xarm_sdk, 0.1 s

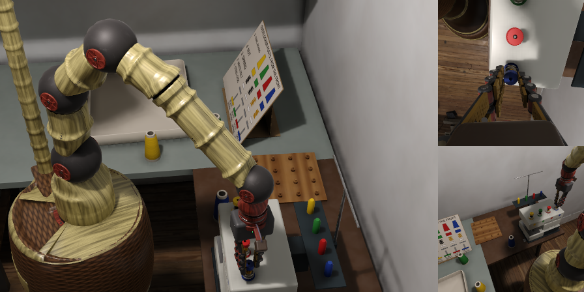R 317 -405 273, 0 1 -100, 97 -23 -1, 24. Base. Camera -168 -1185 1521, 33 65 -69, 89 -46 0
arm.set_servo_cartesian([317.4, -405.5, 273.1, -179.7, -0.7, 76.8])
arm.set_gripper_position(157)
base.move(0.0, 0.0, 0.0)

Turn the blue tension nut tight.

arm.set_servo_cartesian([318.8, -405.7, 273.4, -179.6, -0.2, 46.8])
arm.set_gripper_position(138)
base.move(0.1, 0.0, 0.0)
